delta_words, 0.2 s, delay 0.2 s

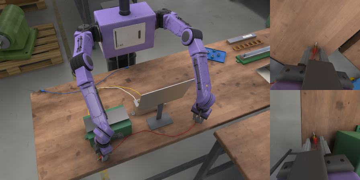R -175 1049 460, -15 98 -10, -58 0 82, 34. L 354 1049 677, 5 100 8, 79 1 -61, 34. Base. Camera 1069, -1 76 65, 100 1 0

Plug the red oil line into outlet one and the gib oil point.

R left 1 down 4 away 1 tipaway 0 L down 4 tipaway 0 B500500500
